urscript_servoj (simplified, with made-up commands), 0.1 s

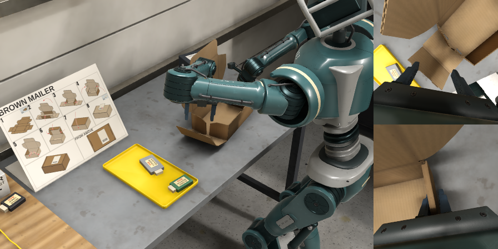R joints 73 36 -101 107 43 -67 74, 482 -116 24, 44 3 -90, 17 -98 5, 17. L joints 107 46 -118 119 87 -69 23, 409 186 134, 11 1 -99, -75 -66 -8, 80. Torso joints 405. Base. Camera -489 1277 1120, 54 -61 -59, -76 -65 -1
right: servoj([1.2685, 0.6278, -1.7674, 1.8633, 0.7457, -1.1734, 1.2871])
right: rq_move(217)
left: servoj([1.8741, 0.8108, -2.0672, 2.0767, 1.5206, -1.2040, 0.3937])
left: rq_move(69)
set_torso([0.405])
set_base([0.000, 0.000, 0.0000])

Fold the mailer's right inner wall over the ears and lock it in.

right: servoj([1.2474, 0.6211, -1.7800, 1.8397, 0.7025, -1.1542, 1.3036])
left: servoj([1.8836, 0.8658, -2.0710, 2.0803, 1.5145, -1.2215, 0.4930])
set_torso([0.404])
set_base([0.000, 0.000, -0.0005])
